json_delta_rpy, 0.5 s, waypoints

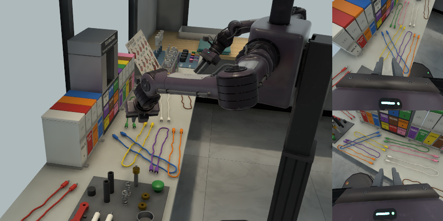R 440 -300 1026, 43 51 -75, 77 -64 0, 24. L 441 301 1025, 43 -51 -74, -77 -64 0, 24. Base. Camera -123 1307 1620, 37 -82 -44, -90 -43 5

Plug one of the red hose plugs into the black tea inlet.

{"right": {"position": {"x": 0.2, "y": 0.4, "z": 0.0}, "rotation": {"roll": 0.1, "pitch": 0.1, "yaw": 0.0}}, "left": {"position": {"x": 0.2, "y": 0.5, "z": -0.2}}, "base": {"forward": -25.4, "left": 146.0, "turn_left": -9.1}}
